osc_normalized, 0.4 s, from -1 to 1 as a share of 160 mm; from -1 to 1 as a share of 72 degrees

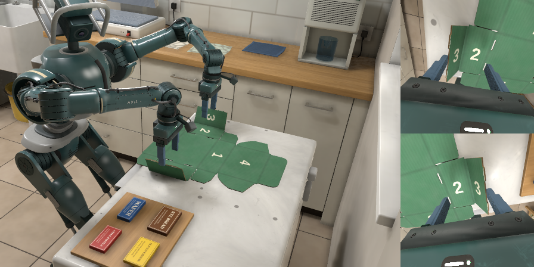R 499 -164 79, 0 4 -100, 0 -100 -4, 81. L 496 183 80, 1 -4 -100, 0 -100 4, 81. Base. Camera 959 -1081 748, -32 81 -50, 92 39 5

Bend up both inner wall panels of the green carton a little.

[0.004, 0.022, 0.008, 0.000, 0.000, 0.000, -0.46, -0.003, -0.020, 0.006, 0.000, 0.000, 0.000, -0.46, 0.000, 0.000, 0.000]
